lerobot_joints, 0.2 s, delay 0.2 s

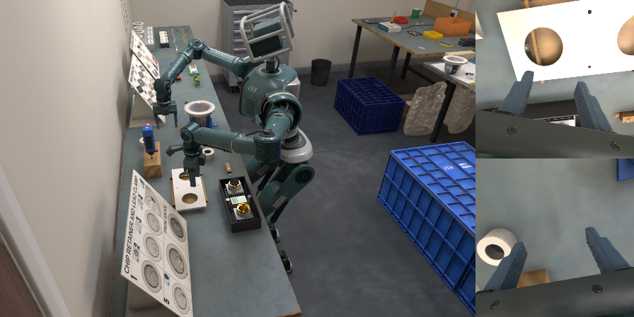R joints 111 33 -120 94 -72 72 143, 492 -168 92, 0 0 -100, -100 0 0, 76. L joints 114 66 -115 114 -83 83 25, 407 306 107, 0 0 -100, -35 -94 0, 53. Torso joints 326. Base. Camera 474 1422 971, -17 -80 -57, -98 21 0
{"right_j1.pos": 111.5, "right_j2.pos": 33.1, "right_j3.pos": -120.3, "right_j4.pos": 93.7, "right_j5.pos": -72.4, "right_j6.pos": 71.8, "right_j7.pos": 143.1, "right_grip.pos": 69, "left_j1.pos": 113.6, "left_j2.pos": 66.0, "left_j3.pos": -115.5, "left_j4.pos": 113.9, "left_j5.pos": -82.7, "left_j6.pos": 83.0, "left_j7.pos": 24.9, "left_grip.pos": 48, "t1.pos": 325.7, "forward.pos": 0.0, "left.pos": 0.0, "turn_left.pos": 0.0}

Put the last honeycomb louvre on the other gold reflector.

{"right_j1.pos": 102.5, "right_j2.pos": 18.4, "right_j3.pos": -116.8, "right_j4.pos": 60.4, "right_j5.pos": -68.2, "right_j6.pos": 76.8, "right_j7.pos": 126.8, "right_grip.pos": 69, "left_j1.pos": 105.7, "left_j2.pos": 51.3, "left_j3.pos": -114.0, "left_j4.pos": 86.5, "left_j5.pos": -79.0, "left_j6.pos": 79.2, "left_j7.pos": -24.1, "left_grip.pos": 48, "t1.pos": 325.6, "forward.pos": -0.2, "left.pos": 0.1, "turn_left.pos": 0.0}
